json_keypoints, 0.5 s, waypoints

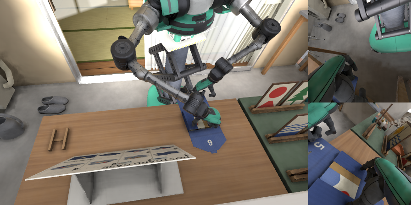R 527 -216 34, 0 1 -100, 29 96 1, 64, tips 18 -9 123, 15 98 126, 6 44 74, -10 40 66, -21 39 60. L 379 -86 -10, 37 10 -92, 75 56 36, 30, tips 16 -16 107, 16 -78 107, 6 -44 74, -10 -40 66, -22 -39 60. Base. Camera 757 -620 695, -53 30 -79, 48 88 2
{"right": {"points": [527.5, -216.9, 153.7, 515.4, -256.0, 33.3, 539.5, -175.1, 34.2], "thumb": [17.8, -8.7, 122.6], "index": [15.2, 97.9, 126.0], "middle": [6.3, 43.8, 74.1], "ring": [-9.9, 40.3, 65.8], "little": [-21.1, 39.1, 59.7]}, "left": {"points": [334.7, -97.9, 100.9, 397.5, -72.6, -1.3, 360.3, -100.2, -18.9], "thumb": [15.8, -16.2, 106.8], "index": [16.0, -78.1, 107.2], "middle": [6.2, -43.6, 74.4], "ring": [-9.6, -40.5, 66.3], "little": [-21.5, -38.9, 59.9]}, "base": [0.0, 0.0, 0.000]}

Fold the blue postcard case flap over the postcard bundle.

{"right": {"points": [527.8, -216.6, 148.3, 515.2, -256.3, 28.6, 538.6, -177.9, 28.1], "thumb": [17.3, -8.5, 122.6], "index": [16.2, 93.3, 127.0], "middle": [6.1, 43.8, 74.6], "ring": [-9.7, 40.3, 66.2], "little": [-21.2, 39.3, 59.7]}, "left": {"points": [335.6, -98.0, 100.5, 398.2, -72.8, -1.8, 361.0, -100.3, -19.4], "thumb": [15.7, -15.9, 106.5], "index": [15.9, -78.1, 107.1], "middle": [6.2, -43.5, 74.4], "ring": [-9.6, -40.5, 66.4], "little": [-20.8, -38.9, 59.6]}}
